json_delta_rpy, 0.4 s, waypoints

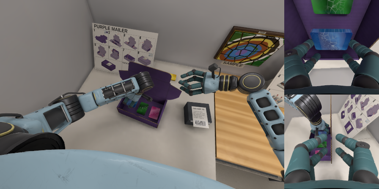R 479 -86 1078, 14 89 -42, 99 -17 -2, 17, tips 19 -17 131, 19 16 131, -19 17 131, -19 -17 131. L 440 162 893, 6 38 -92, -99 17 1, 71, tips 18 43 131, 19 -45 131, -19 -35 131, -19 35 131. Base. Head 13 59. Camera 120 14 1515, 50 12 -86, 23 -97 0

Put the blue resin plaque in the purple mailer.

{"right": {"position": {"x": -0.2, "y": 0.6, "z": 0.1}, "grip": 0.16, "thumb": {"thumb_x": 0.0, "thumb_y": -0.2, "thumb_z": 0.1}, "index": {"index_x": 0.0, "index_y": 0.4, "index_z": 0.1}, "middle": {"middle_x": 0.0, "middle_y": 0.3, "middle_z": -0.4}, "ring": {"ring_x": 0.0, "ring_y": -0.4, "ring_z": -0.4}}, "left": {"position": {"x": -1.3, "y": -1.8, "z": -46.9}, "rotation": {"roll": -0.6, "pitch": -0.2, "yaw": -0.2}, "grip": 0.50, "thumb": {"thumb_x": 0.0, "thumb_y": -3.0, "thumb_z": 0.0}, "index": {"index_x": 0.0, "index_y": 5.0, "index_z": 0.0}, "middle": {"middle_x": 0.0, "middle_y": 0.2, "middle_z": 0.1}}}
